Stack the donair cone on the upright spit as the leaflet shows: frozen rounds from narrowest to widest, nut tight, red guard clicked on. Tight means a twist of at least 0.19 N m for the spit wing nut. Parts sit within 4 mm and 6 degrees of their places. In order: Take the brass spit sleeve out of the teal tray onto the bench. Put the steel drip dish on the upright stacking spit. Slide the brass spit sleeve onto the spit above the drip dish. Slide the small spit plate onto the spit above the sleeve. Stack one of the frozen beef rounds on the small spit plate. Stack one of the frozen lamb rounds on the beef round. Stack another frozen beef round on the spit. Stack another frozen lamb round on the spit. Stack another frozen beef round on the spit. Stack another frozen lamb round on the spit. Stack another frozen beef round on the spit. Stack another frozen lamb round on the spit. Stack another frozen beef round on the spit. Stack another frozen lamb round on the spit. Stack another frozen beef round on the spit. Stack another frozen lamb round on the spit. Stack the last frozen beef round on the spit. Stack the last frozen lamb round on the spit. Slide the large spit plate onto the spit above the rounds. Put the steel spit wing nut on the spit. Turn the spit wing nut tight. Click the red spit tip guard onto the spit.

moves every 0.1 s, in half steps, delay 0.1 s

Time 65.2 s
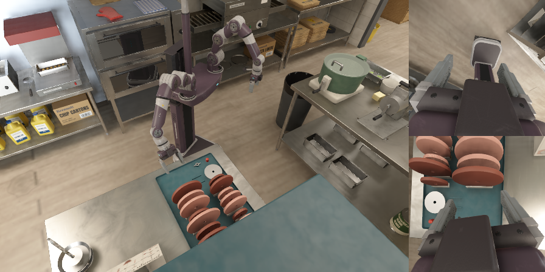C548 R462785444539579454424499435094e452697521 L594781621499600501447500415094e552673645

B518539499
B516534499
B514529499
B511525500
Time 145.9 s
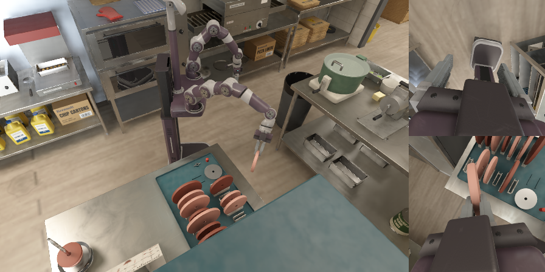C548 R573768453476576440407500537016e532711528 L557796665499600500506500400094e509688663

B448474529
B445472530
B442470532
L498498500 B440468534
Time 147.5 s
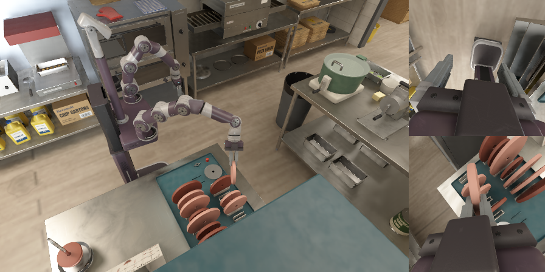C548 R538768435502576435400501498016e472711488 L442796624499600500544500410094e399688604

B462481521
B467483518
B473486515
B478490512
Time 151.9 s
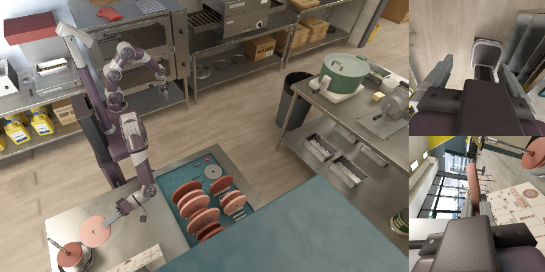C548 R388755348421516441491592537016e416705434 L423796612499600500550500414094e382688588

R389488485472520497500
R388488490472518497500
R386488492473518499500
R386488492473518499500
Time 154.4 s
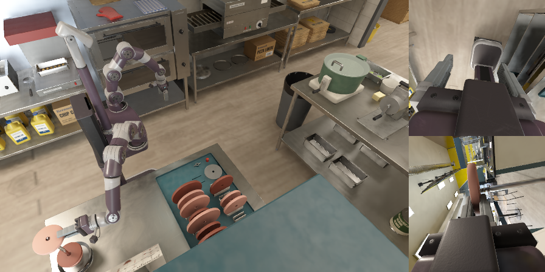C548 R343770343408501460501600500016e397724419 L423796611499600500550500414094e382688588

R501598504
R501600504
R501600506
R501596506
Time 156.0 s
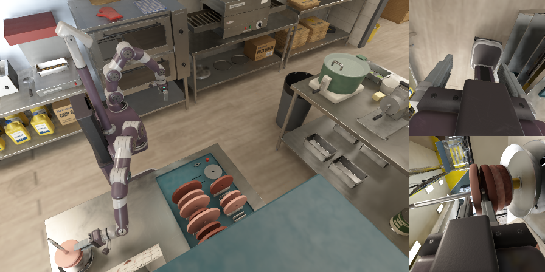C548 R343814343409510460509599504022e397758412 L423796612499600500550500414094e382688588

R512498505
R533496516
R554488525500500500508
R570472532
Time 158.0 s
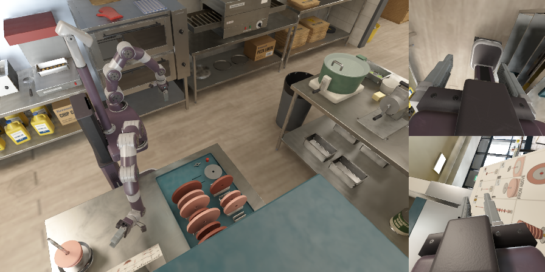C548 R392803345474462411462588474030e405761417 L423796612499600500550500414094e382688589

R544492503492474525500
R541492506492476525500
R539494507493476522500
R537492507493478522500
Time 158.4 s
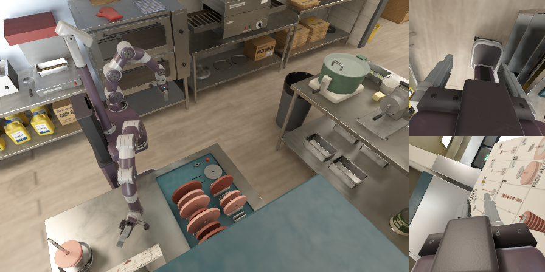C548 R402802346498455411453579461030e402763417 L423796612499600500550500414094e382688589

R539492507491478523500
R543494507492476525500
R544494509493474529500
R544494511493474529500
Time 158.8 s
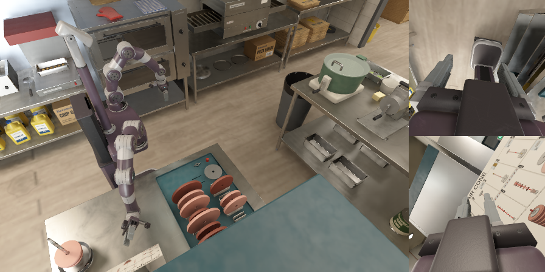C548 R411801347522452415447567449030e398764417 L423796612499600500550500414094e382688589

R544494511493476529500
R544494511493476529500
R545496513493474529500
R543496514493474531500
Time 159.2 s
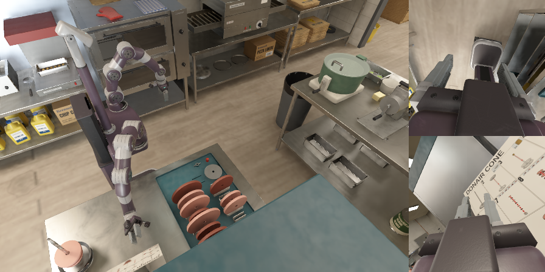C548 R420800349543454422444555437030e396763417 L423796612499600500550500414094e382688589

R541496514493474531500
R541498514493474529500
R539498515495476528500
R539498517495476530500
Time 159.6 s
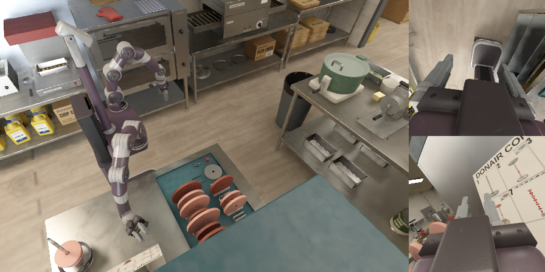C548 R431800352568464436448538424030e393759416 L423796612499600500550500414094e382688589

R539498517495474530500
R537498517495474528500
R536500518495474528500
R534500518495474528500
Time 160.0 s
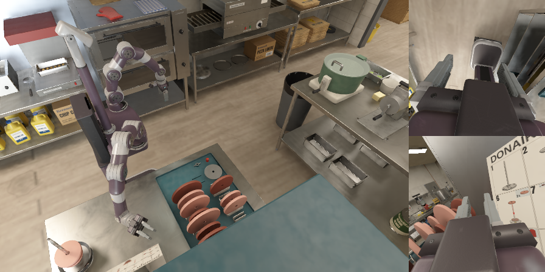C548 R438801356583476449455527415030e392755416 L423796612499600500550500414094e382688589

R534500518493474529500
R532500521493472529500
R530500521495472528500
R530500519495474528500
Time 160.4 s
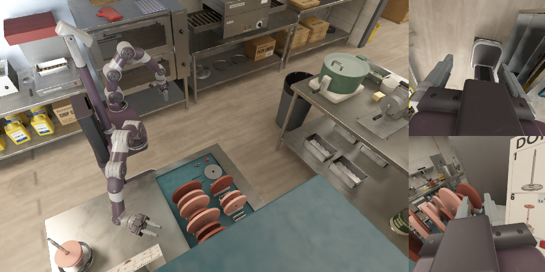C548 R446801360594493467469515406030e393749416 L423796612499600500550500414094e382688589

R530502519494474526500
R528500522494472526500
R526500522494472526500
R524502521496472526500
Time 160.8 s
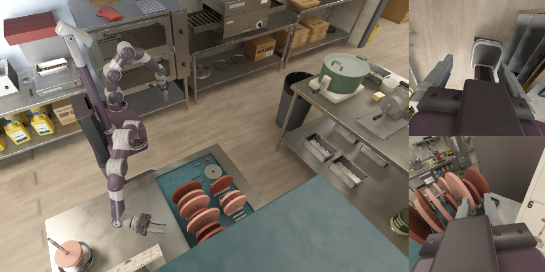C548 R452802364598512487486506401030e395744415 L423796612499600500550500414094e382688589

R522502521494472524500
R522500521494472524500
R522502521494472524500
R522500521494472524500
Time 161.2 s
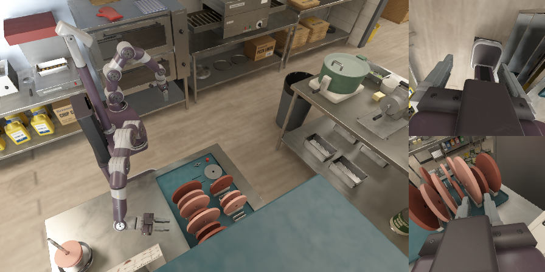C548 R458803369594532509509501400030e401739414 L423796612499600500550500414094e382688589

R520500522492472525500
R518502522491472523500
R518500520493472522500
R518500520493472522500
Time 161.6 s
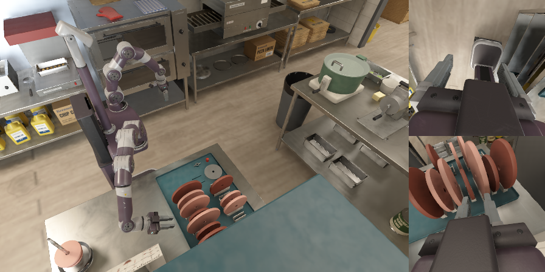C548 R463804373583549525530499405030e407737414 L423796612499600500550500414094e382688589

R518502520491472523500
R518504520493472522500
R524512523494478518500
R534524526496488509500
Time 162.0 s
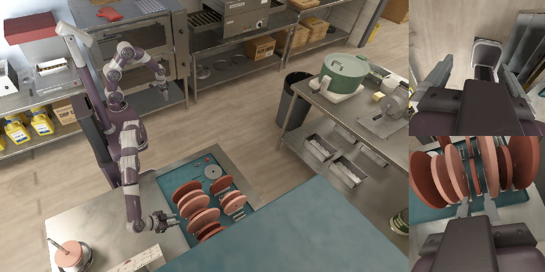C548 R468805377568563537548500412030e414738415 L423796612499600500550500414094e382688589

R531524523499496504500
R515512511
hold
R498496500500500498500
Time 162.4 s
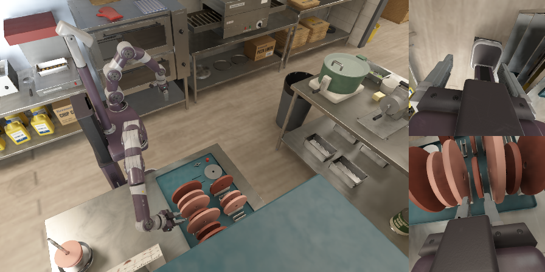C548 R472809380566564539550501413030e417739415 L423796612499600500550500414094e382688589

hold
hold
R521518509
R542538520498500500500
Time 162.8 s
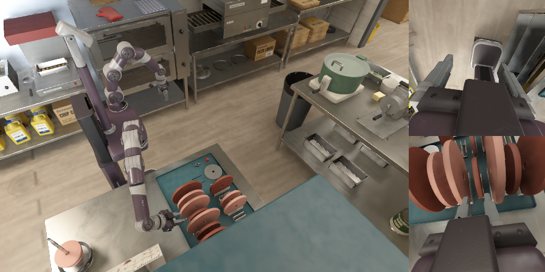C548 R474810380567564538550500413030e418740415 L423796612499600500550500414094e382688589

R552546526
R551544528
R542540526
R533532523
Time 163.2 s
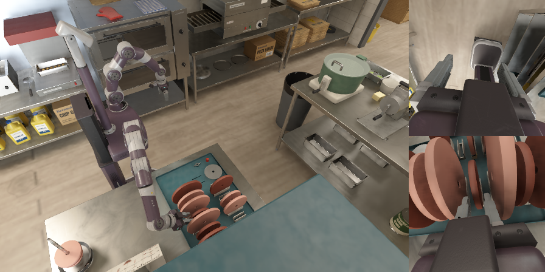C548 R484820386566564538550500413030e425746417 L423796612499600500550500414094e382688589

R518516514
R503504505
hold
hold
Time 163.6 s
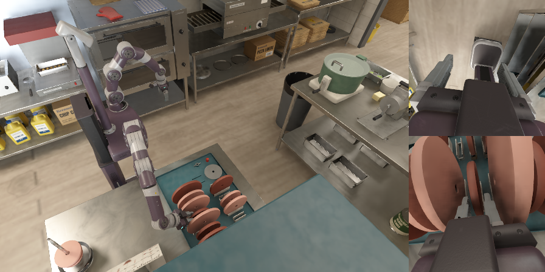C548 R487823387566564538550500413030e427747417 L423796612499600500550500414094e382688589

hold
R499498502500500500470
hold
hold
hold
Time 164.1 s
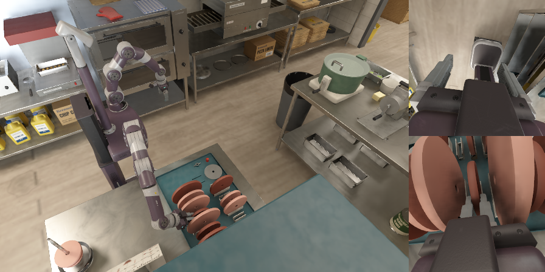C548 R487823387566564538550500413016e427747417 L423796612499600500550500414094e382688589

R498478500
R500442500
R500410500
R498394500
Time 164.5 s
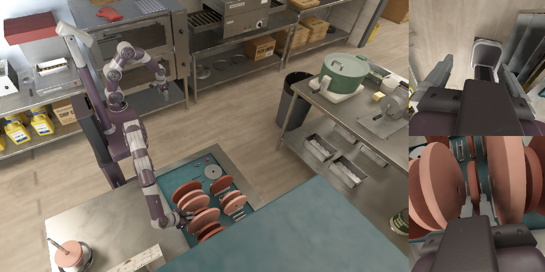C548 R487815387566565538550500413016e426738419 L423796611499600500550500414094e382688589

R498388500
R498386500
R498386499
R500386498
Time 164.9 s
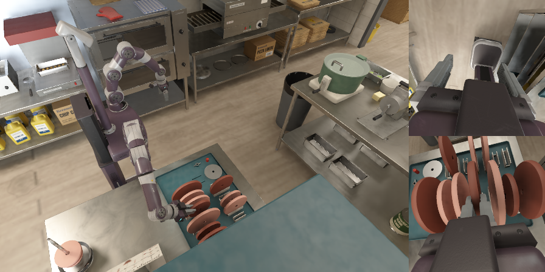C548 R487792387566565538550500413016e424723423 L423796612499600500550500414094e382688589

R495396495498502492500
R485412489494508483500
R475436484490512476500
R468464479486512471500
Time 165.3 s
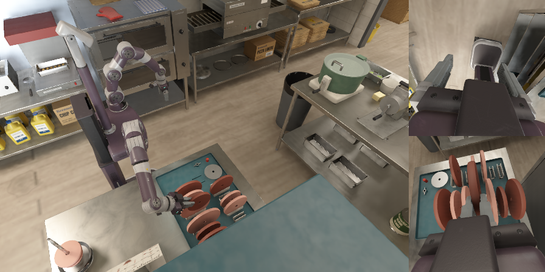C548 R485772386573560533546493411016e419713427 L423796612499600500550500414094e382688589

R467482477484512469500
R467488477484514469500
R466488480484514471500
R463486478484514471500
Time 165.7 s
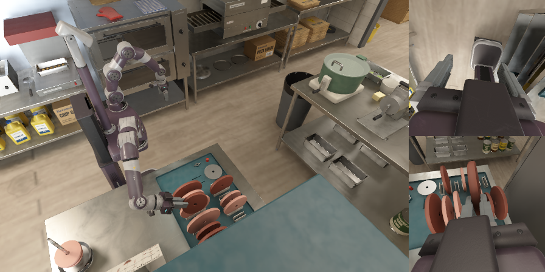C548 R478768380588545518532473409016e411710428 L423796611499600500550500414094e382688589

R463484478482516472500
R463486478481518474500
R464486480479518476500
R464486480479518476500
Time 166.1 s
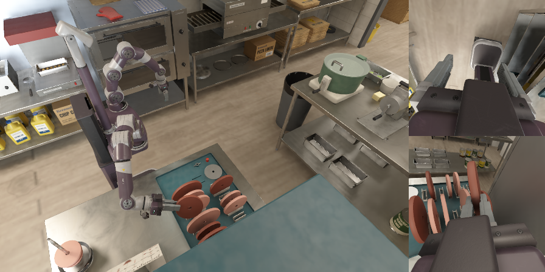C548 R470765375596527501513455412016e405710429 L423796612499600500550500414094e382688589

R462486479478520477500
R462486479478520479500
R462488481479520481500
R460486481477522481500
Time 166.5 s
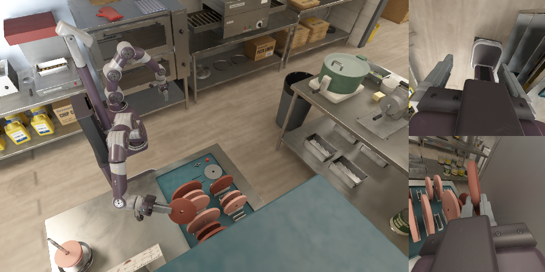C548 R461763370598510483492441420016e401712430 L423796612499600500550500414094e382688589

R460486479475524482500
R458486480477524483500
R456486482478526485500
R456486482478526487500
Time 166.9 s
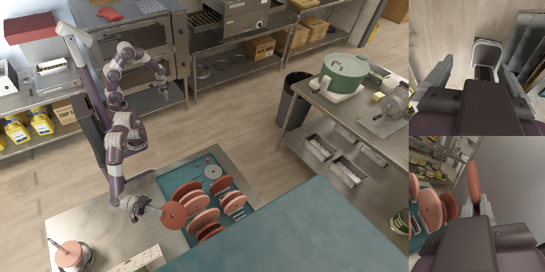C548 R453761365594495467473431433016e398714430 L423796612499600500550500414094e382688589

R456486482478526487500
R454488483476528488500
R454488483477530489500
R454488483479530491500
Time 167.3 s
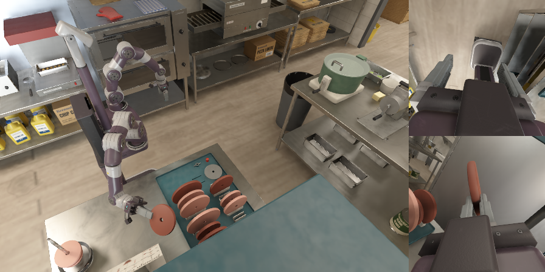C548 R443759361584479450454424454016e395717431 L423796612499600500550500414094e382688589

R452488483482530492500
R450488484482530494500
R448486484482532494500
R448488484483534496500
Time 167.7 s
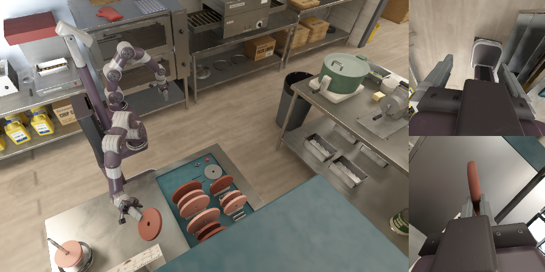C548 R433757357570467436442422477016e394719431 L423796612499600500550500414094e382688589

R449488486485534498500
R449488486487534497500
R447488487487534499500
R447488487490534501500
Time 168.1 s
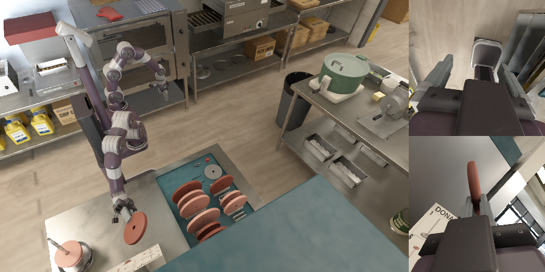C548 R421755353550458424438422502016e394721431 L423796612499600500550500414094e382688589

R446488489492536500500
R446488489492536502500
R448490489494536501500
R450490490497534503500
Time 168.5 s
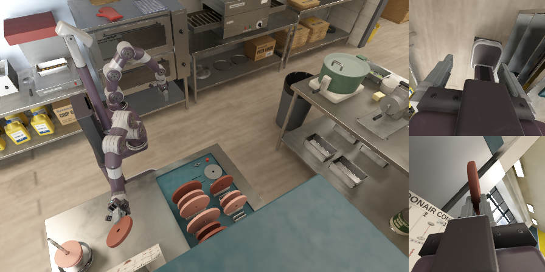C548 R407753350526454415444422526016e394721432 L423796612499600500550500414094e382688588

R453490494499530502500
R455490493500528502500
R455492493501530504500
R449492495503534505500
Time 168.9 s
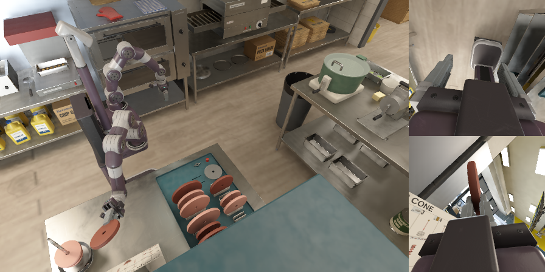C548 R396752348506454411453420538016e395720432 L423796612499600500550500414094e382688589

R447490493505534505500
R445488494507534504500
R445490496510534506500
R446492497510534506500
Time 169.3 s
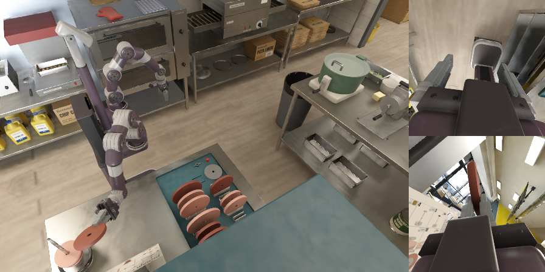C548 R384752346484459410468416544016e395717433 L423796611499600500550500414094e382688588

R446492497512534505500
R448492497514534505500
R448492499516532504500
R448492499517530504500
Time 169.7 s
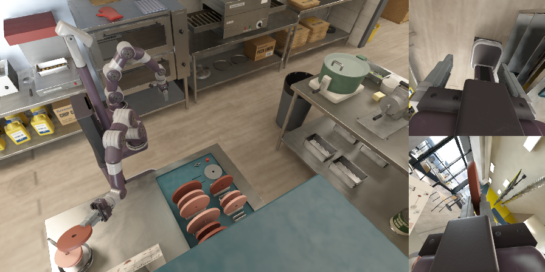C548 R372751345462468413483410541016e396713434 L423796611499600500550500414094e382688588

R449494501519530503500
R449492501520530505500
R451492502520528505500
R451494502521528503500
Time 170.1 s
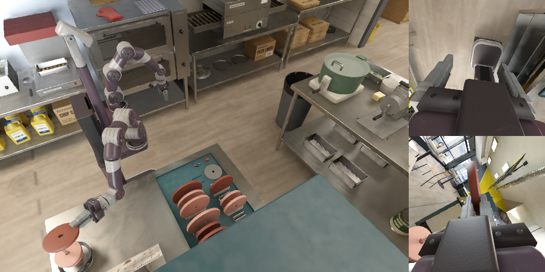C548 R360751345443480420494404528016e395710435 L423796611499600500550500414094e382688588

R452494504523528500500
R453494504523528502500
R453492504521526503500
R452494504521526503500
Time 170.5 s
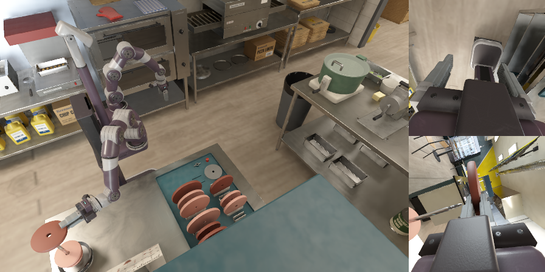C548 R349751345427493432499401511016e395708434 L423796611499600500550500414094e382688588

R462512506519520501500
R482536503509510502500
R497538503502504501500
R500518502
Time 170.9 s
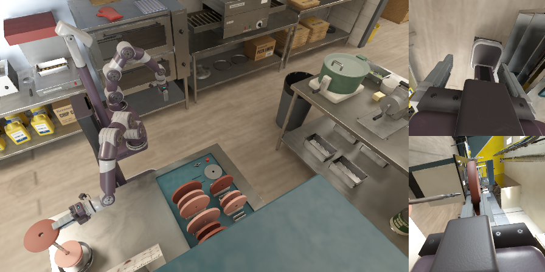C548 R343757346419500441500400499016e394711430 L423796611499600500550500414094e382688589

hold
hold
R501494504498500500500
R501504504496500501500
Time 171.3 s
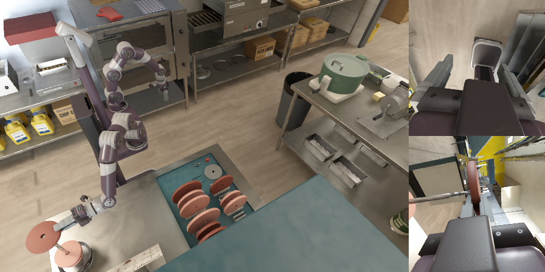C548 R343758346419501441500400499016e394711430 L423796612499600500550500414094e382688589

R501520506494500500500
R501534506
R501538504
R499550504
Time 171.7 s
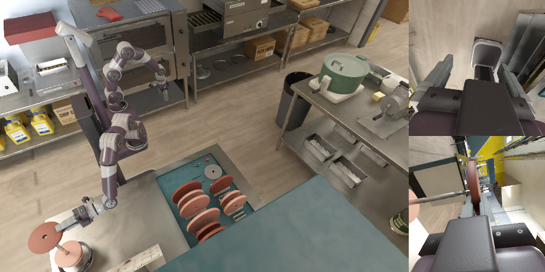C548 R343764347419500441499400501016e394716428 L423796611499600500550500414094e382688588

R499572504
R501588504
R501594504
R501594504
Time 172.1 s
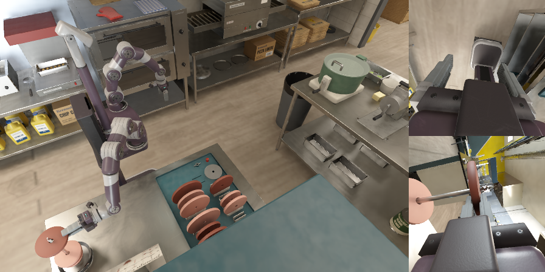C548 R343781346419499442500400502016e393729421 L423796611499600500550500414094e382688588

R501594504
R501584506500498498500
R501570506503498495500
R499556504506500492500
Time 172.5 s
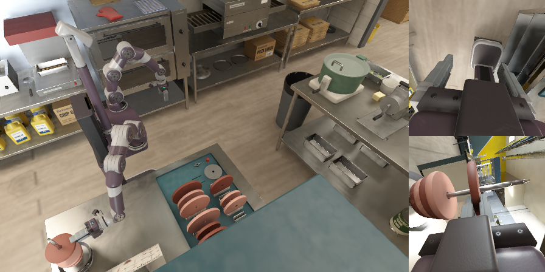C548 R343800346419500441499400501016e393744417 L423796611499600500550500414094e382688589

R501548504506500492500
R501532504504500493500
hold
R501498506
